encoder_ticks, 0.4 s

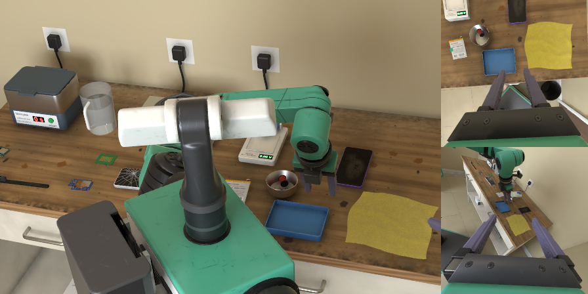R joints 49 48 -14 109 120 -85 126, 451 -84 343, 0 92 -39, 95 12 30, 80. L joints 62 67 -54 120 -118 104 88, 414 254 152, 28 28 -92, 71 -71 0, 41. Torso joints 737. Camera -232 -732 1159, 32 73 -60, 89 -45 -8
2602,2591,1884,3293,3416,1085,3486,80,2757,2814,1434,3413,707,3233,3048,41,737

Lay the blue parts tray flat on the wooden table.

done
